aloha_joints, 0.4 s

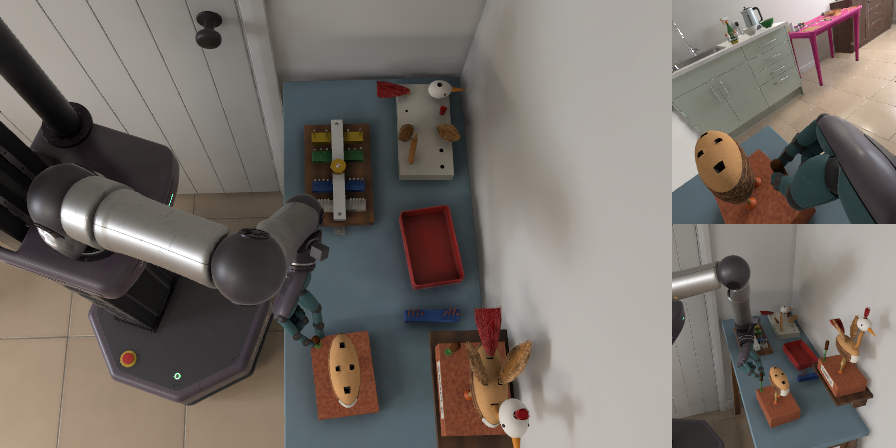R joints 6 71 34 110 83 -93 60, 471 -39 936, 68 -44 -58, -54 -84 0, 0, tips 15 38 123, 16 59 126, 7 45 63, -10 43 56, -22 42 51. Torso joints 814. Base. Camera 569 -197 2178, -10 29 -95, 95 32 0
[0.098, 1.239, 0.586, 1.920, 1.449, -1.627, 1.050, 0.00, 0.015, 0.038, 0.123, 0.016, 0.059, 0.126, 0.007, 0.045, 0.063, -0.010, 0.043, 0.056, -0.022, 0.042, 0.051, 0.814, 0.000, 0.000, 0.000]

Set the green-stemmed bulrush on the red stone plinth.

[0.087, 1.277, 0.568, 1.894, 1.433, -1.615, 1.060, 0.00, 0.021, 0.075, 0.101, 0.025, 0.016, 0.098, 0.007, 0.045, 0.064, -0.011, 0.043, 0.056, -0.021, 0.041, 0.052, 0.814, 0.000, 0.000, 0.000]
